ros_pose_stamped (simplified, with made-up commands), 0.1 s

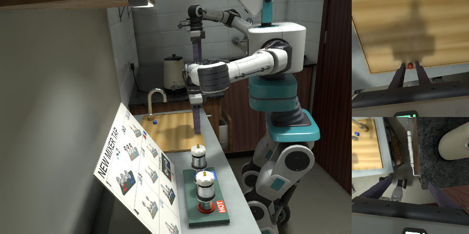R 400 -241 1070, 0 0 -100, 0 -100 0, 128. L 360 192 863, -1 0 -100, 23 -97 0, 35. Base. Camera 188 1274 1367, 22 -90 -37, -98 -20 -9
right_pose: {position: {x: 0.4000, y: -0.2406, z: 1.0699}, orientation: {x: -1.000, y: 0.001, z: 0.000, w: 0.000}}
right_gripper: {position: 0.1280}
left_pose: {position: {x: 0.3595, y: 0.1918, z: 0.8633}, orientation: {x: 0.993, y: 0.114, z: -0.003, w: 0.001}}
left_gripper: {position: 0.0352}
base: {forward: 0.0000, left: 0.0000, turn_left: 0.000}

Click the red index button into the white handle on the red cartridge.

right_pose: {position: {x: 0.4001, y: -0.2405, z: 1.0702}, orientation: {x: -1.000, y: 0.001, z: 0.000, w: 0.000}}
left_pose: {position: {x: 0.3594, y: 0.1919, z: 0.8635}, orientation: {x: 0.993, y: 0.114, z: -0.003, w: 0.001}}
left_gripper: {position: 0.0092}
base: {forward: -0.0002, left: 0.0000, turn_left: 0.000}
